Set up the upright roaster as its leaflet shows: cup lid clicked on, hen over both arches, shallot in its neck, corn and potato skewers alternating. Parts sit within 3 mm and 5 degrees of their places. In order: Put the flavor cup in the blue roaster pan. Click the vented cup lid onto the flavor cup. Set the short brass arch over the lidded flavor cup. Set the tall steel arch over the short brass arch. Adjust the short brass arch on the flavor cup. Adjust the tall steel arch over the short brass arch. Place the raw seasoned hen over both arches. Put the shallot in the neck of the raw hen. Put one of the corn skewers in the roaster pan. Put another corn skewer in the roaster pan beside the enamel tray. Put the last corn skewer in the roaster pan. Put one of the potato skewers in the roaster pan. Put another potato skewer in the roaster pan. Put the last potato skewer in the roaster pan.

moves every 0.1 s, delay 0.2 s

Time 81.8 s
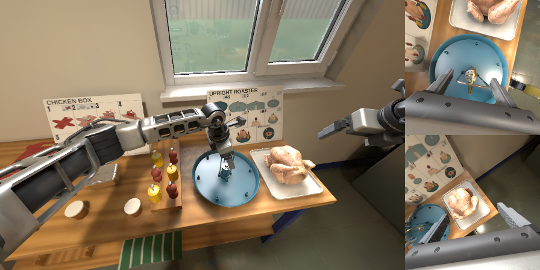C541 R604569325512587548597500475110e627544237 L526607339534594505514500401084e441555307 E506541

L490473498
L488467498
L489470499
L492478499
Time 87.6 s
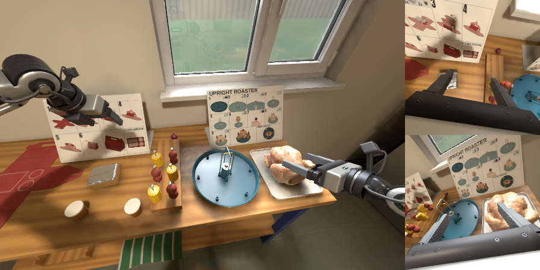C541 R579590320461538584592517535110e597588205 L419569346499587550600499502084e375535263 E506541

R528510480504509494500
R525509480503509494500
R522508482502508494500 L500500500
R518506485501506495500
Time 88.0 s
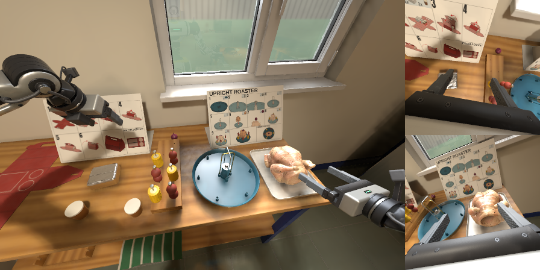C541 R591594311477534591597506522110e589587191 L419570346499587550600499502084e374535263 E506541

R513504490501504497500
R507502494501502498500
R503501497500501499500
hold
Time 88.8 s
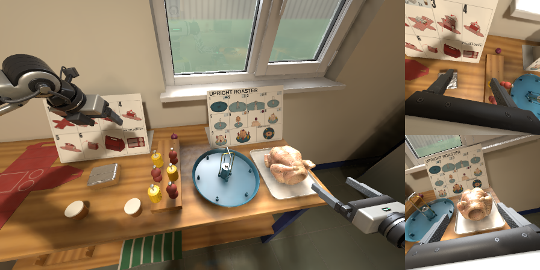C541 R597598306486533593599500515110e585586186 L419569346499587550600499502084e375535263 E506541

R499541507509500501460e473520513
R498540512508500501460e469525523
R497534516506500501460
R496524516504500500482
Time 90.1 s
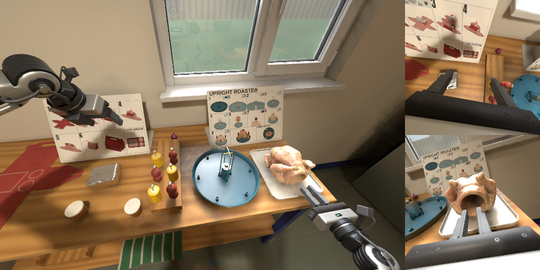C541 R595622319485517597599500515020e571599201 L419569346499587550600499502084e375535264 E506541

R496504523
R497504522
R497504521
R497503521
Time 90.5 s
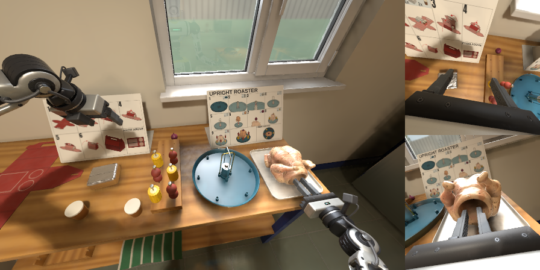C541 R594624327485517597599500515020e572601209 L419569346499587550600499502084e375535263 E506541

R497503520
R497503517
R497503513
R499502507
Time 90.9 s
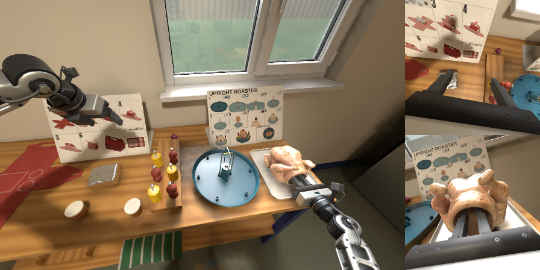C541 R593625336485517597599500515020e573602217 L419569346499587550600500502084e375535263 E506541

hold
R500500500
hold
R500500500500500500538 L501500500501500500460
L506497500502503499460
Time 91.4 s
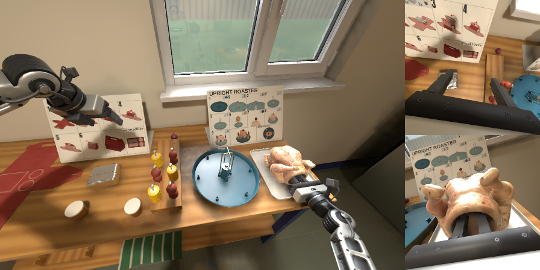C541 R592626338485517597599500515020e573602219 L419569346499587550600499502084e375535263 E506541

R500499500 L512493499502507498460
R500498500 L519489499503511496460
R500496500 L523487499504514495460
R500490500504500500500 L525486499505515495500
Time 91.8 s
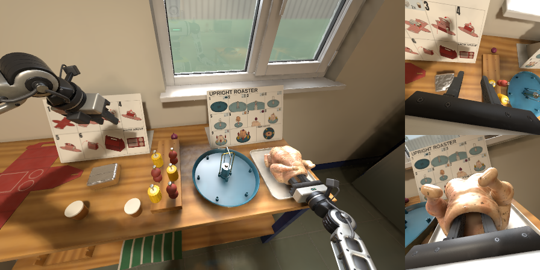C541 R592626338485518597599500515033e573602219 L424567346507585552600496492011e374534263 E506541

R500482499507500501500 L525485499505516494500
R500475500509500502500 L525486498505516494500
R500470500509500501500 L524486497505516494500
R498464500507499501500 L525486497505516494500
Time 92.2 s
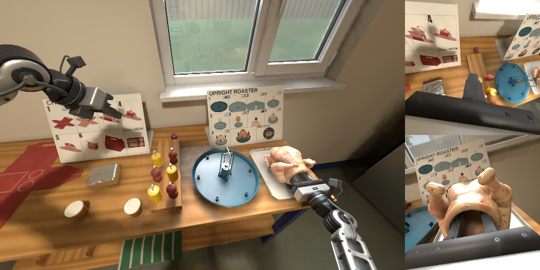C541 R592620338485510598599500515035e571603218 L435560345527579555594490469000e374534262 E506541

R495455500505497502500e511497494 L524486497505516494500
R486454498505491503500 L523487497505516494500e501497504
R477455497507486504500 L523487497505516494500
R473459496508484505500 L522486497505516494500
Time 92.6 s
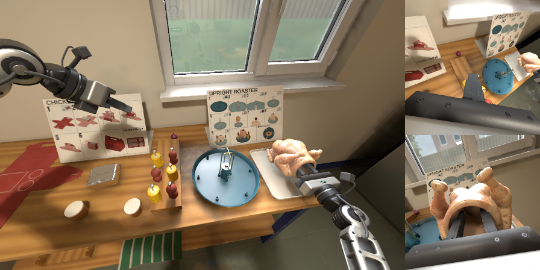C541 R589604337478504598598502522035e576601216 L446554344547572551582485445000e374533263 E506541

R473462495508484505500 L522487496505516494500
R474465495507484505500 L522487496505516494500
R474466495507484506500 L522487496505516494500
R475467495507484506500 L522487496505516494500
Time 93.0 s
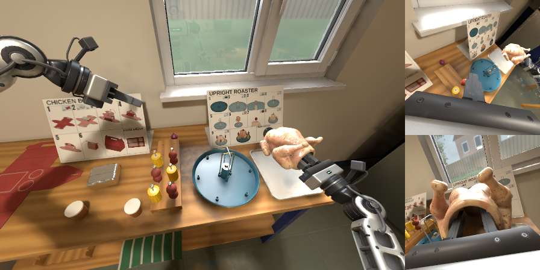C541 R578588335455494589589506546035e581600218 L456548343565564542565483426000e376535267 E506541

R475467495507484506500 L522486496505516494500
R475467494507484506500 L522486495505515494500
R476467494507484506500 L522486495505515494500
R477467493507484506500 L522486495505516494500
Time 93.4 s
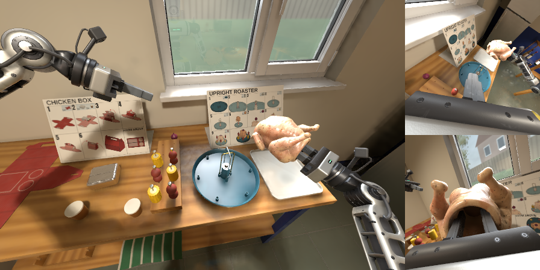C541 R566575333434483574573508567035e585599224 L466542341579554529543484411000e379537273 E506541

R476468493506484506500 L522487495505516495500
R476468493506484506500 L522486495505516495500
R477467493506484507500 L522485495505516494500
R477467493506484507500 L522485494505516494500
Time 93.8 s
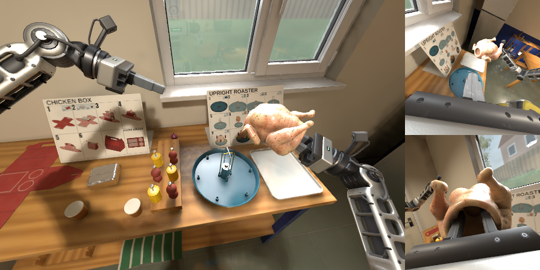C541 R556561330420473553553506584035e587597233 L476536339588546512519489402000e385540282 E506541

R477467493506484507500 L523486494504516494500
R478468493506486506500 L525486494504516494500
R481472494505488505500 L527487493505515495500
R486478495504490505500 L531492493504512496500
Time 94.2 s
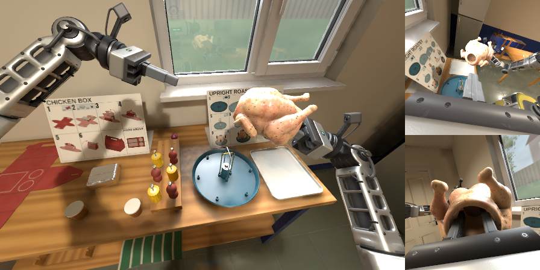C541 R546548327412463529531503595035e586595244 L487530337593537492493495400000e395543292 E506541

R491485496503493504500 L534499492503508497500
R495491498 L528504494
L518505496
L509503497
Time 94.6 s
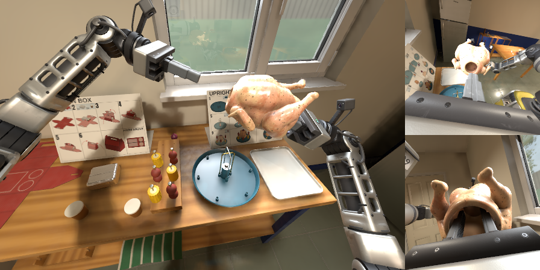C541 R541542326410459518520500598035e585594250 L500529334592534481480500402000e405544299 E506541

hold
hold
hold
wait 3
L499500499
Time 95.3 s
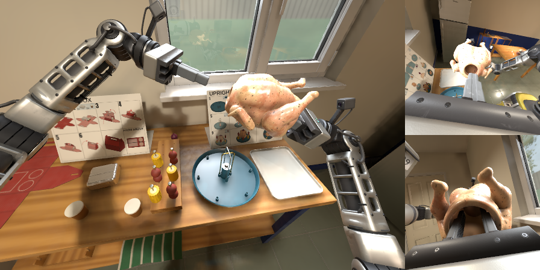C541 R541542326410460518520500598035e585594250 L503530333592534482480500402000e406545299 E506541

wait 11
L508505498499501498500
L517512497499501496500
L522515497499501495500
L521513497499501496500
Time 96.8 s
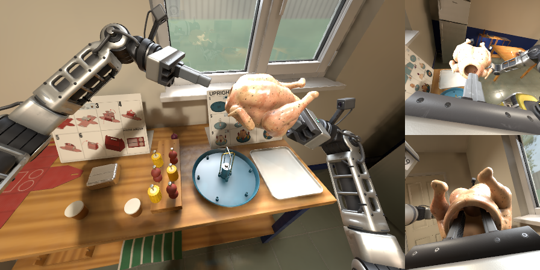C541 R541542326410460518520500598035e585594250 L506532333593531480480500402000e408547300 E506541

L518510497499501497500
L516507497
L514505497
L512503496
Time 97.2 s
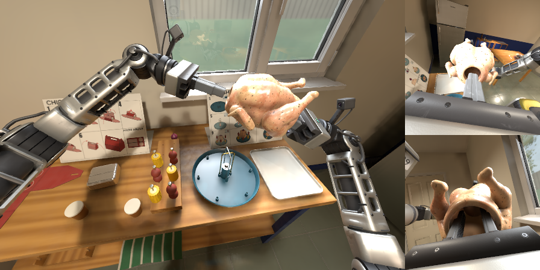C541 R541542326410460518520500598035e585594250 L515537332594526479478499402000e412552301 E506541

L507501497
hold
hold
hold
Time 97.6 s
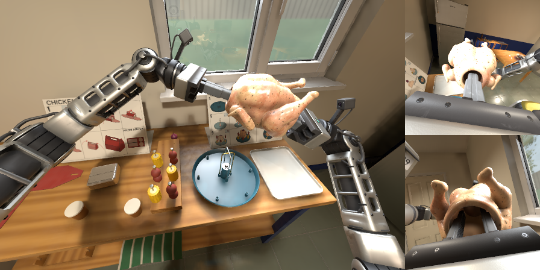C541 R541542326410459518520500598035e585594250 L518538331594526479478500402000e414552302 E506541

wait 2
L500499500500500500526
hold
L500499499
L500498500
hold
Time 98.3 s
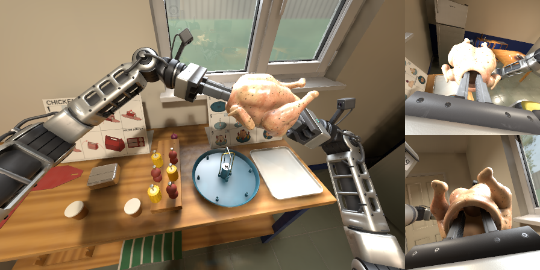C541 R541542326411459519520500598035e585594250 L518538331594526479478500402016e414552302 E506541

hold
hold
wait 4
R502502498500499502490
R507507497500499502490
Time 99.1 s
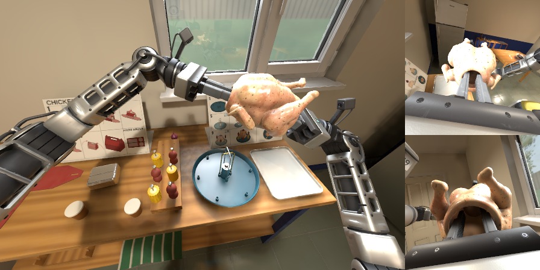C541 R541542326411459519521500598035e584594250 L518538331594527478478500403016e415552302 E506541

R513510497501500501490
R520509496501500500490
R530510493500500500494
R538512492499501500500
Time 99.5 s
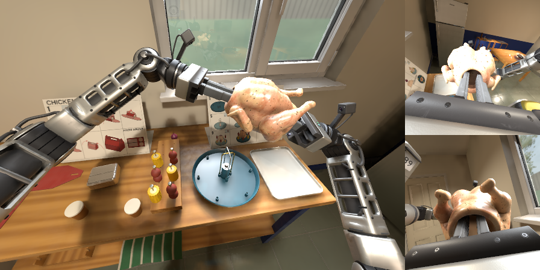C541 R545545325411457518520500598012e585594248 L519538331594527478478499403017e415552302 E506541

R541513492497503499500
R540512493494506498500
R531510494491509496500e513498477
R525507496489512495500e512498474
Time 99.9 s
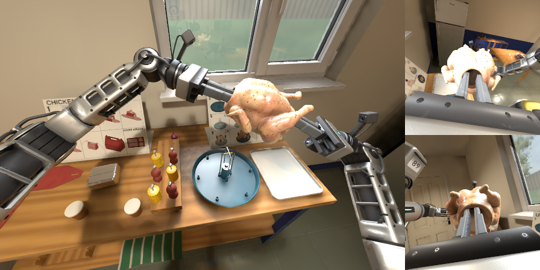C541 R561550322412459523524503597010e592593241 L518539331593529479478499402017e414551302 E506541

R521506498488513495500 L501497498502502499500
R520506498488513495500 L502499499504505501500
R521506498489513495500 L503501500506507503500
R522506497489513495500 L503502500508509504500
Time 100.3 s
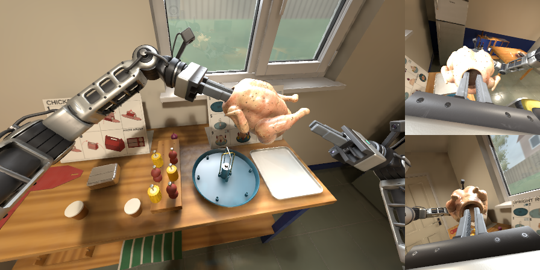C541 R572553320415471545541517590010e598591229 L519539331592532478476501403017e416549303 E506541

R521506497488513495500 L503502500509510505500
R521506497488513495500 L503502500510510506500
R522506497489513495500 L503503500510510506500
R522506496489513495500 L503504501509510506500
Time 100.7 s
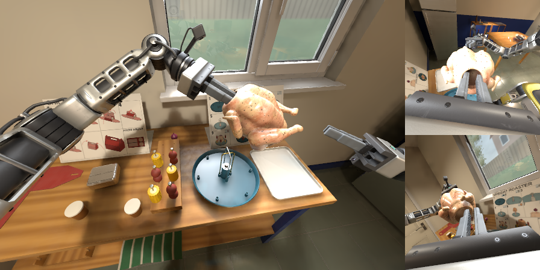C541 R582556319425488565560528575010e603586217 L520541331583547470461510408017e423543307 E506541

R522506496489513495500 L502503501509510506500
R522506496488513495500 L502503501509510506500
R522506495488514495500 L502503501509510507500
R523506495489514495500 L501502502509510507500
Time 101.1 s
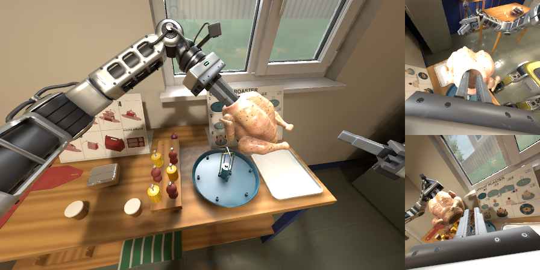C541 R592559318439506579576534556010e608579207 L521544332570563466445517419017e431536310 E506541

R523506495489513495500 L501502502509510506500
R522506495488513495500 L501503502509510506500
R523506495488513495500 L502503502509510507500
R523506494489513495500 L502502503510511507500
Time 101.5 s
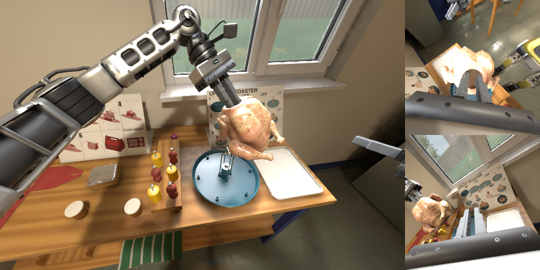C541 R602562316458525587588536532010e613570200 L522547333554578467429520432017e439530311 E506541

R523506493489513495500 L501501503510511507500
R523506493488513495500 L501502503509510508500
R523506493488513495500 L501501503509510508500
R523506493488513495500 L501501503509510508500
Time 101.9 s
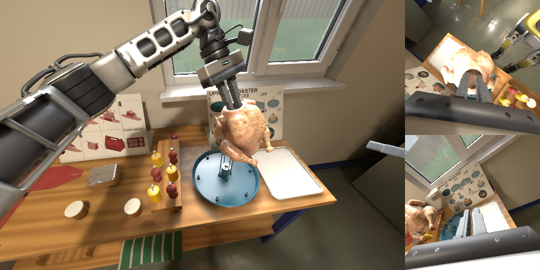C541 R612564313478543588594532508010e616562196 L522549334536589473416518448017e447524311 E506541

R524506492488514495500 L501501503509510508500
R524505492488514495500 L501501503510510508500
R523505492489513495500 L502501504510510508500
R523505492489513495500 L502501504509510508500
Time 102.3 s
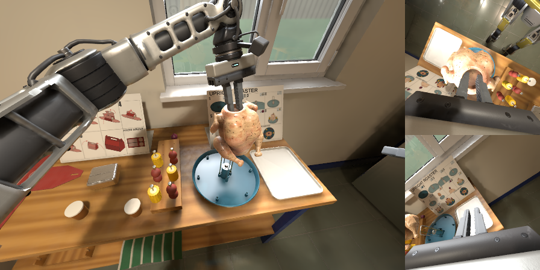C541 R623567310500560580595524482010e619556198 L523552336519597483407512465017e454519310 E506541

R523505491488513495500 L502502503509509508500
R522505491488513495500 L501502503508508507500
R520504492489512496500 L501505502505506504500
R518504492491511496500 L501506501503503502500
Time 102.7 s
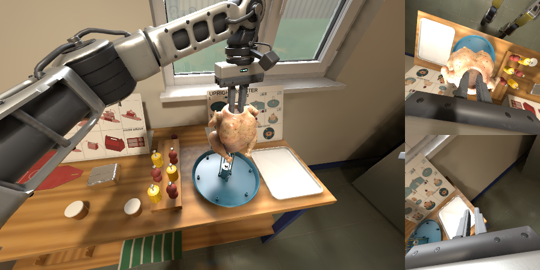C541 R633570306519572567591512460010e622550201 L524554338504600496402503481017e460517309 E506541

R514503494493508497500 L500503500
R509501496495505498500
R505500497497503499500 L499496499500500500500
hold
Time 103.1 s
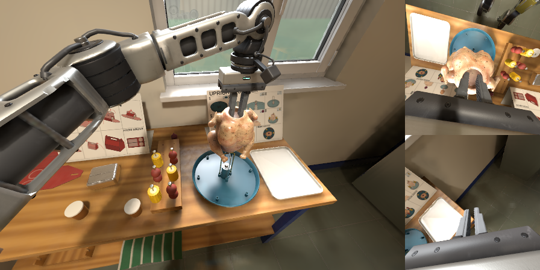C541 R641571304532578553585502447010e625546205 L524557338500600500401500485017e460518309 E506541

L500497500
hold
hold
hold
R499500499
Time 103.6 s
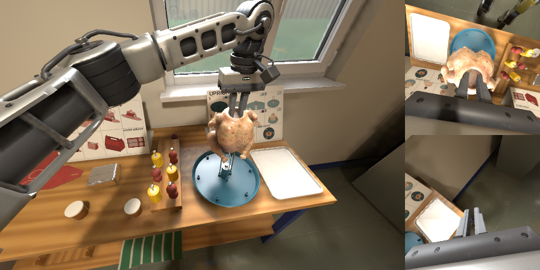C541 R641571303533579551584500445010e625546205 L524557338500600500401500485017e460518309 E506541

hold
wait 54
L500496499499501500500
L500496499497501500500
L500496499495500500500
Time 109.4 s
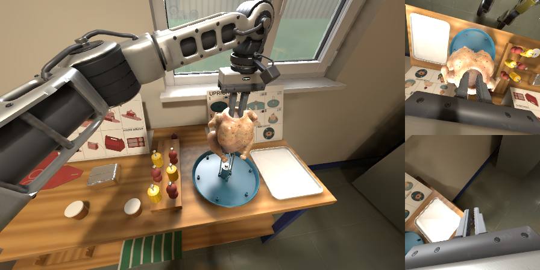C541 R641571303533579551584500445010e625546205 L524557338500600499401500486017e460518309 E506541

L500496499494501500500
L500496499494501500500
L500496498493501500500
L500495499494501500500
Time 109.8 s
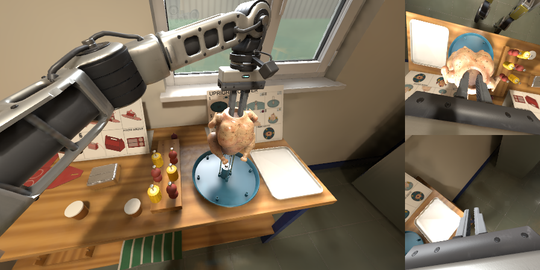C541 R641571303533579551584500445010e625546205 L524557338500599490401499487017e464518308 E506541

L500496499495501500500
L500496499497501500500
L500496499498500501500
hold
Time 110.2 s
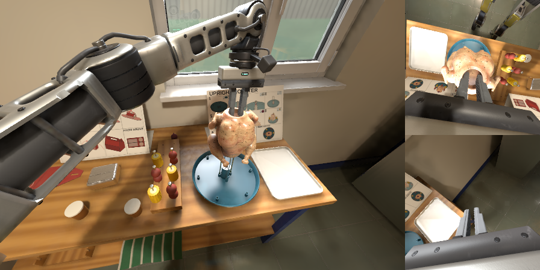C541 R641571303533579551584500445010e625546205 L524557338500598481401498489017e467518307 E506541

L499496500500500500500
hold
hold
L500497499
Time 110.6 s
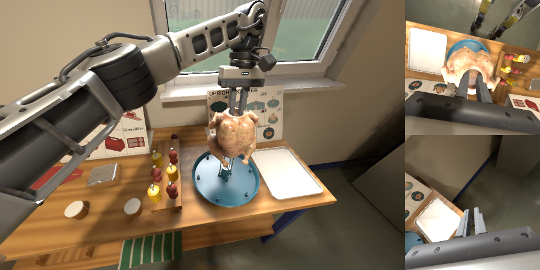C541 R641571303533579551584500445010e625546205 L524557338499598481401497488017e468518307 E506541

hold
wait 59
L501501499
L501505499
L501509499
